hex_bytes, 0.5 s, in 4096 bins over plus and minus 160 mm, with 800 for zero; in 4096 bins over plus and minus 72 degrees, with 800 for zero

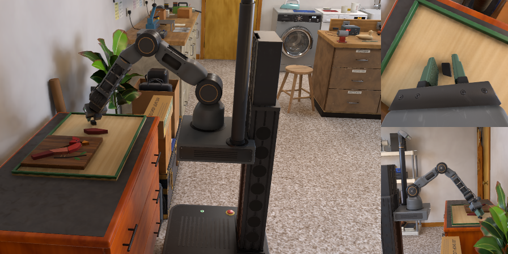R -464 703 1674, -39 71 59, 84 0 54, 31. Base. Camera 755, 1 41 91, 100 -1 0

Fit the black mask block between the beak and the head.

7DD804820800800800D7C800800800
